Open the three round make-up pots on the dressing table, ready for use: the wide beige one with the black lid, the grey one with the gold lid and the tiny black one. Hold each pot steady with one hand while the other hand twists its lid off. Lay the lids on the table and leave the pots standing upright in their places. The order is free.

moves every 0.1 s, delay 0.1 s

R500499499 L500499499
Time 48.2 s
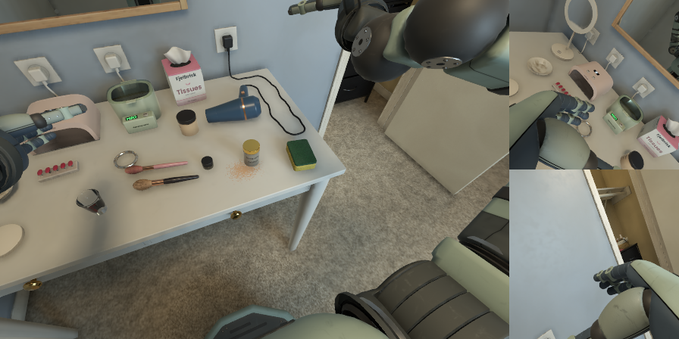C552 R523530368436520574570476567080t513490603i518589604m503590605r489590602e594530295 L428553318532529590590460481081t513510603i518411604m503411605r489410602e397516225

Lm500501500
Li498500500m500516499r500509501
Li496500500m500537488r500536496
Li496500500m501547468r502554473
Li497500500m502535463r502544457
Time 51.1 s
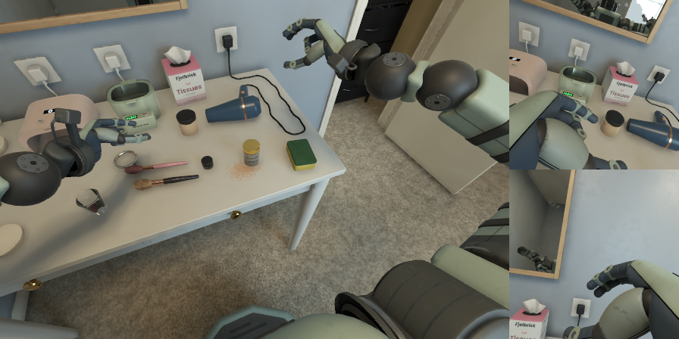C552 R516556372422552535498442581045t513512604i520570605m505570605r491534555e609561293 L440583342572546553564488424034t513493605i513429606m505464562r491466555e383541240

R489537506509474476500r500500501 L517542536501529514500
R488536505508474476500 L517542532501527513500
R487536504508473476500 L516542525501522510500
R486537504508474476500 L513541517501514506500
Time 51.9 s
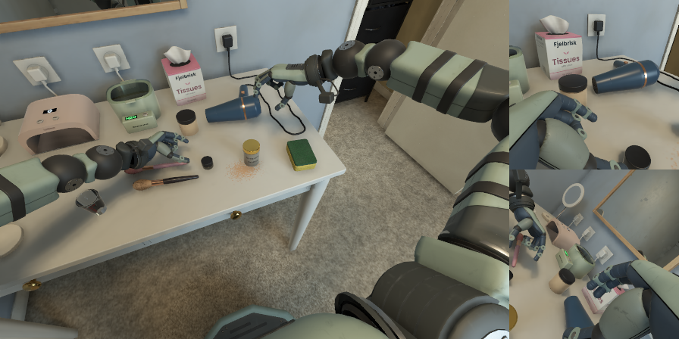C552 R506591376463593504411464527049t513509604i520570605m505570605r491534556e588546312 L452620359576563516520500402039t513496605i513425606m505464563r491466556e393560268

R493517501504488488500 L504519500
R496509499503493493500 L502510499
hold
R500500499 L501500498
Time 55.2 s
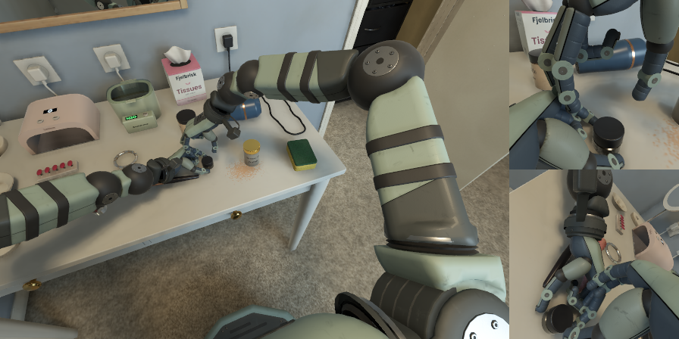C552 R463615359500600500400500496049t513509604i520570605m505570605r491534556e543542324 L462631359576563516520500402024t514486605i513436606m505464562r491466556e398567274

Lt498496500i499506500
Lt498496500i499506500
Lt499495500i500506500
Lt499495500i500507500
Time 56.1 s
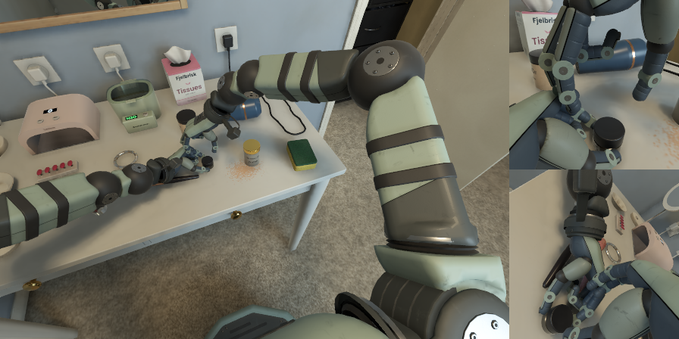C552 R463615359500600500400500497049t513509604i520570605m505570605r491534556e543542324 L462631359576563516520500402016t514482605i514443606m505464560r491466553e398567274

Lt501475492i499525490r500500498
Lt502475492m500500497r500500498
Lt504475492i492525489r500500498
hold
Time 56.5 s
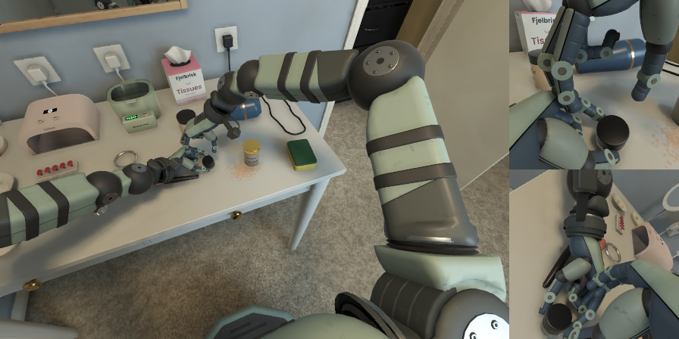C552 R463615359500600500400500497049t513509604i520570605m505570605r491534556e543542324 L463631359576563516520500402014t512481604i525445606m505463557r491466551e398567274

Lt506475492m500500498r500499498
Lt502487497i503514496m500500499r500500499
R501499499 Lt497499500i506502500m500500501r500500501
Lt496500500i506499501
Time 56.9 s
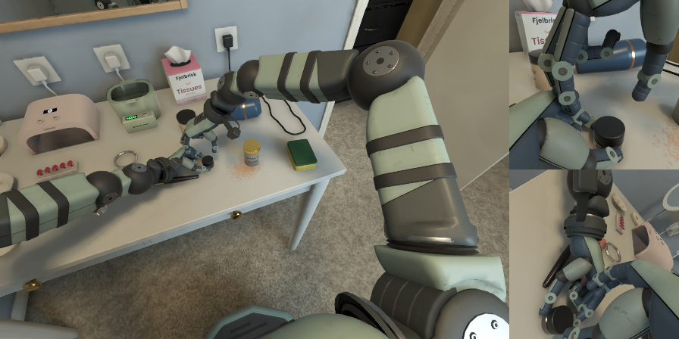C552 R463615359500600500400500497049t513509604i520570605m505570605r491534556e543542324 L462631359576563516520500402016t516482605i514443606m505463555r491465549e398567274

hold
Lt498500500i503500500
Lt498501499i502499499
Lt498505499i502495499m500500501r500500501
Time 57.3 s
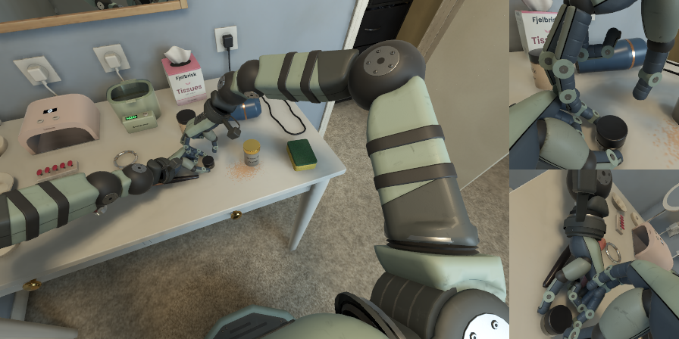C552 R464615359500600500400500497049t513509604i520570605m505570605r491534556e543542324 L462631359576563516520500402019t515484605i519441607m505464556r491466550e398567274

Lt497507499i498491499m500500503r500501503
Lt497507500i496493500m500500505r500501504
Lt497505500i495497500
L501499499499499500500i496500500m500500503r500500502
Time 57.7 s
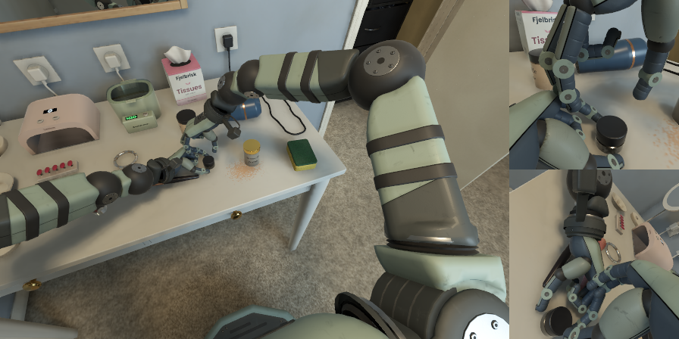C552 R464615359500600500400500497049t513509604i520570605m505570605r491534556e543542324 L462631359576563516520500402028t514489604i518433606m505464560r491467554e398567274

L501499499496497501500t497502500i496500500
L501499499494495502500t497501500i497500500m500500501
L501499499494495502500r500500501
L500500499495496501500t501498500
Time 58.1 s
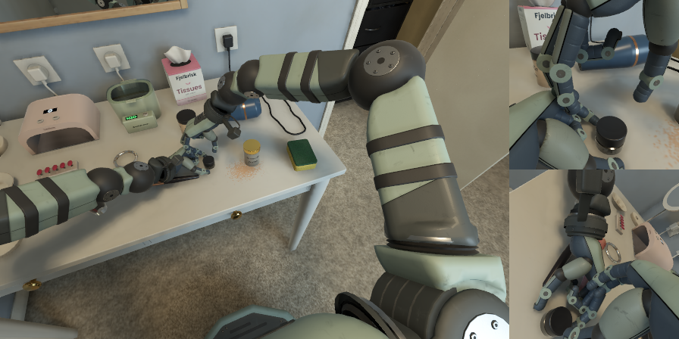C552 R464615359500600500400500497049t513509604i520570605m505570605r491534556e543542324 L463631359575565515525494403030t511491604i514433606m505464562r491467555e400564275

hold
Lt502498500i498500499
hold
hold
L501501499500500500500t500497500i499502500
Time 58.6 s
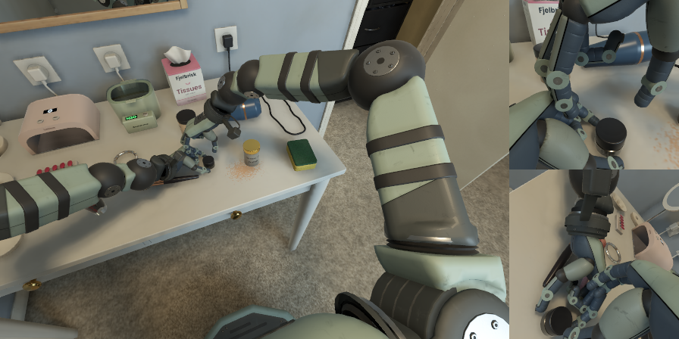C552 R463615359500600500400500497049t513509604i520570605m505570605r491534556e543542324 L463630359574566515528491404028t513489604i513434605m505464562r491467556e400564275

L502502499t500496500i500504500r500500499
L503502500501501499500t501491499i501509499m500500498r500500498
Lt501487498i501513498m500500497r500500497
Lt500501501i499498501m500500501r500500501
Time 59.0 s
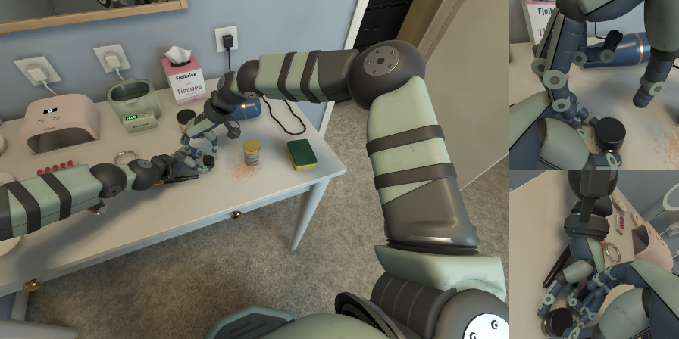C552 R464615359500600500400500497049t513509604i520570605m505570605r491534556e543542324 L463631359575565516527492404017t513481604i514440604m505464560r491466554e400564275

Lt499505501
Lt500498500i499500500m500500502
Lt500490498i500508499m500500498r500499498
L501501500t501485497i501512497r500500497
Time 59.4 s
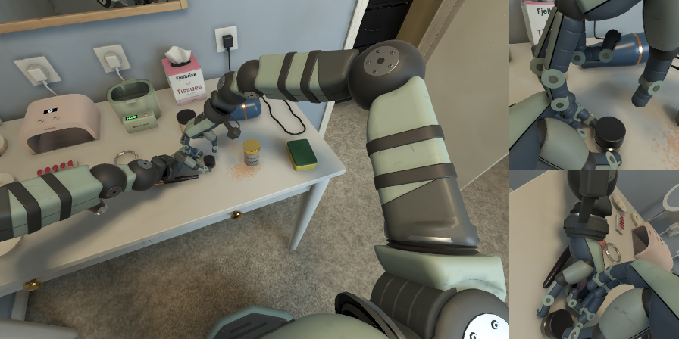C552 R463615359500600500400500497049t513509604i520570605m505570605r491534556e543542324 L463631359575565516527492404017t513481604i513440605m505464562r491466555e400564275

Lm500500497
Li501512498m500500497r500500498
Lr500500498
Lt501489498m500500497r500500498
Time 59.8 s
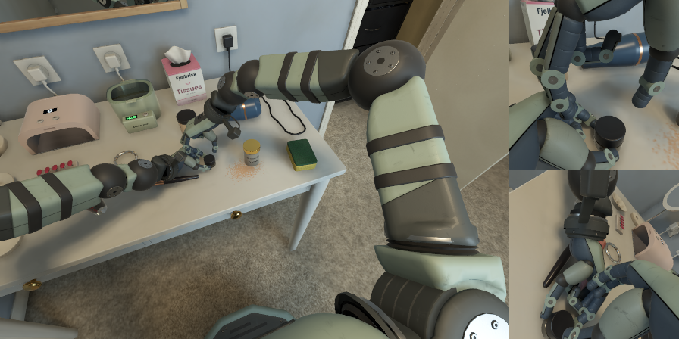C552 R464615359500600500400500497049t513509604i520570605m505570605r491534556e543542324 L463631359575565516527492404015t513480604i513441605m505464558r491466552e400564275

Lr500500498
hold
Lt501488497i501511497m500500498r500499498
hold
hold
Lm500499498r500499498
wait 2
R503503500t500504500i500497500m500496500
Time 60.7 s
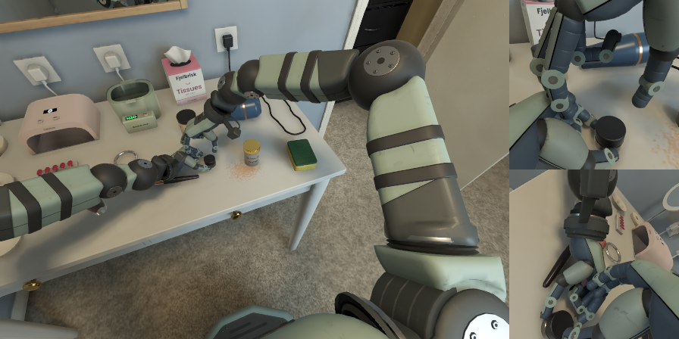C552 R464615359500600500400500497049t513509604i520570605m505570605r491534556e543542324 L463631359575565516527492404015t513480604i513442605m505463553r491465547e400564275

R505507502t500505500i500495500m500495500
R507513503t500501500i500499500m500499500
R507518503t500509499i500496500m500496499r500500499
R505519502500501500500t500501500i500499500m500499500
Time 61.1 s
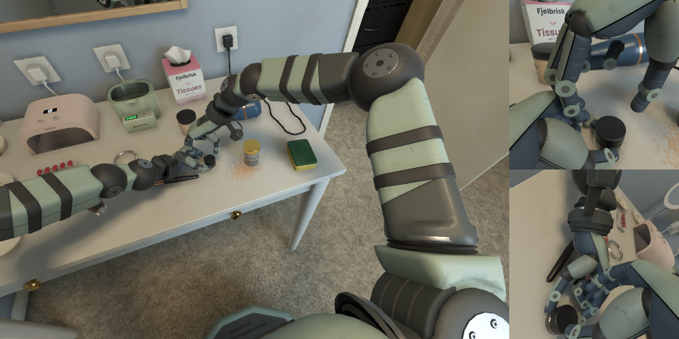C552 R465618360500600500400500497042t513512604i520567605m505566605r491534556e544543324 L463631359575565516527492404015t513480604i513441605m505463553r491464547e400564275

R503516501t500505500i500497500m500497500
R501511500t500498500i500499500m500500501
R501507499t500498500r500500501
Rm500501500
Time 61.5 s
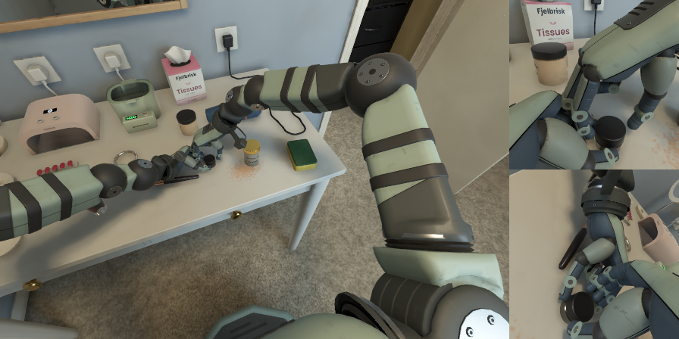C552 R466625361500600500400500498036t513516604i520565605m505564605r491534555e544547326 L463631359575565516527492404015t513480604i513442605m505463553r491464547e400564275

hold
R500501499500500499500
Rt500503500i500496500m500496500
Rt500505500i500495500m500495500
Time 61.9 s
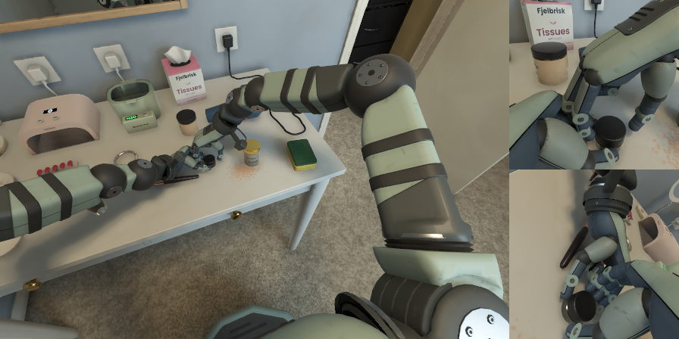C552 R467626361500600500400500497037t513514604i520564605m505564605r491534556e544547326 L463631359575564516527492404015t513480604i513441605m505463553r491464547e400565275

Ri500495500m500495500
Rt500504500i500495500m500495500
Rt500504500i500500499
Ri500497499m500498499
Rt501514496i499492498m500494497r500500498
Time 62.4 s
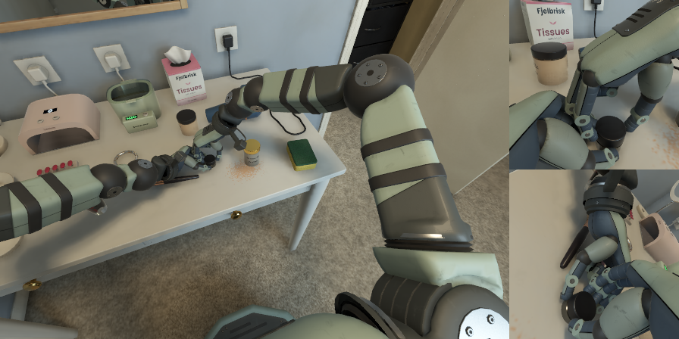C552 R467626361500600500400500497028t513519605i520561605m505559605r491534556e543547326 L463631359575565516527492404015t513480604i513442605m505463553r491464547e400564275

Rt502521493i499487497m499490496
Rt502519495i499489498r500500497
Ri499488497
Rt503519494i498487497m500490497r500500498
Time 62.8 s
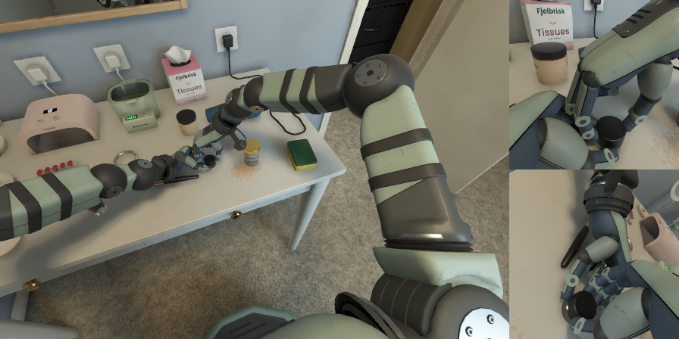C552 R467626361500600500400500497024t512521604i520559605m505557605r491534553e543547326 L463631359575565516527492404015t512480604i513442605m505463553r491464547e400564275

Rt503520494r500500498
Ri498488497r500500498
R501500499t504528489i498484495m500487495r500500498 Lt503480494i502520493m500500501r500500501
R501501499t504527490r500500498 Lt504469488i504530487
Rt504523492i498486496m500489496r500501498 Lt504470488r500499500
R500501499t504522492m499490496r500501498 Li504528488
R500501499500498500500t504525491i498485496m499489496r500501498 Lt504473490i503526489m500500499
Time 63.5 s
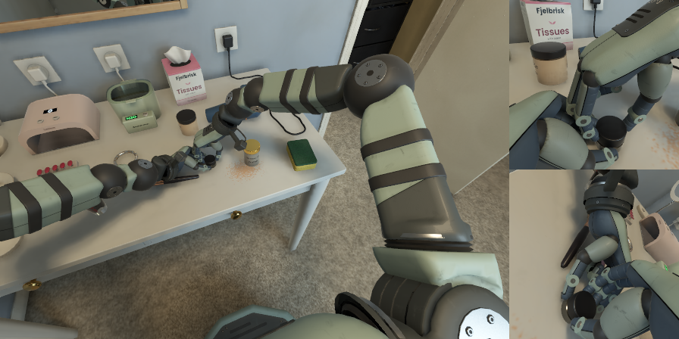C552 R467626361500600500400500497024t512521604i520559605m505557605r491535549e543547326 L463631359575565515527492404013t513479604i514443605m505463554r491464547e400564275

R500501499500495500500t504528489i498484495m499487495 Lt504475492i503524491
R500501499500493500500t505532486i498482494m500486494r500501499 Lt503478493i501522492
R500501499500492500500 Lt502479494i499521493
R500501499500491500500t503531487
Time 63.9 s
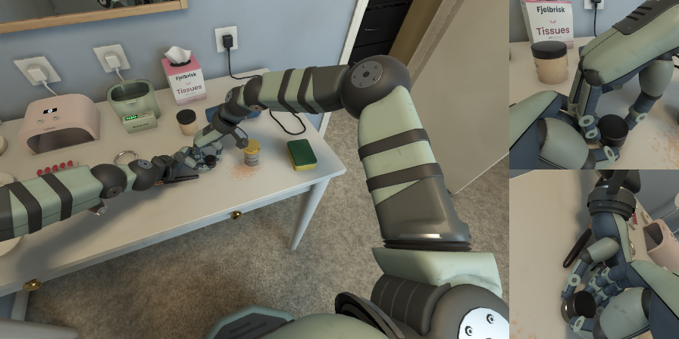C552 R467626361500600500401500490023t513521604i520558605m505556604r491536547e542548326 L463631359575565515527492404014t514479604i515443605m505463553r491464547e400565275

R500501498500490500500i497483495m499487495 Lt502480494i501518494
R500501498500490500500t502529488m499488495 Lt502482495i500516495
R500501498500490500500 Lt502484496i501514496
R500501499500490500500t502527489i498484495m500489495 Lt502485496i501512497
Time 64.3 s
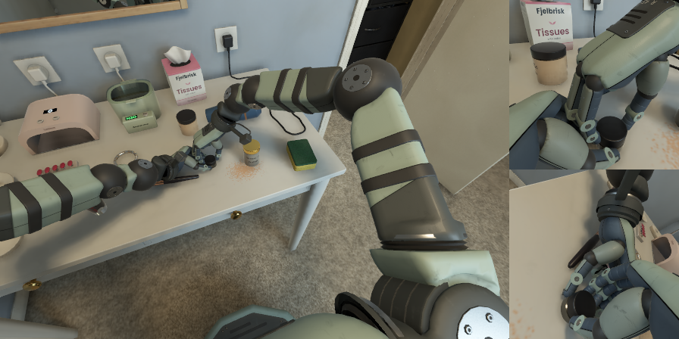C552 R466626361500600500403500476023t514522604i519559605m505555605r491536547e540549326 L463631359575565516527492404015t513480605i513443605m505463553r491464547e400564276

R500501499500490500500 L500501499t501486496i501511497m500499500
R500501498500490500500 Li501510497
R500501498500490500500t499527490m500490496 Lt501485496i501511497
R500501498500490500500 Lt501482495i502513496
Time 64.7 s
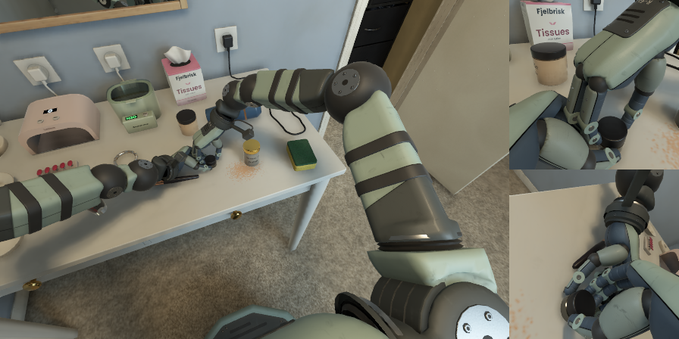C552 R466626361500600500407500463022t516522604i519559605m504555604r491536547e537550326 L464631359575565516527493404016t514481605i513443605m505462552r491464547e400564275

R500501498500490500500 Lt501478494i502517495
R500501498500490500500 Lt501476493i503518494
R500501498500489499500t497527489 Li503519494
R500501498500489499500 Lt501478493
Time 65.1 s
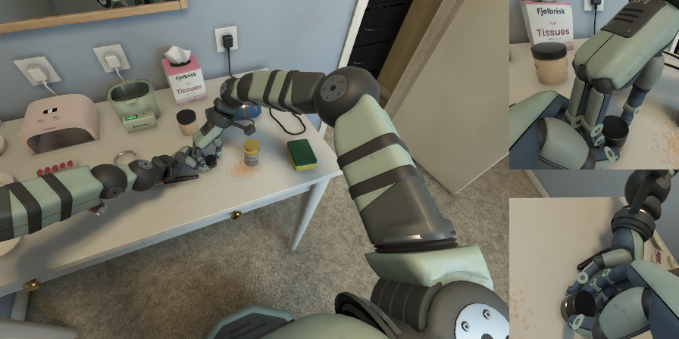C552 R467626361500600500413500451023t516521604i518559605m504555604r491536547e534552326 L463631359575565516527492404013t514479604i513444604m505462552r491464547e400565275

R500501498500489500500 Lt501481494i502517495
R500500498500491501500 Lt501483495i501515496
Lt502487496i501511496
R499501497500498500500 Lt502491498i501508498
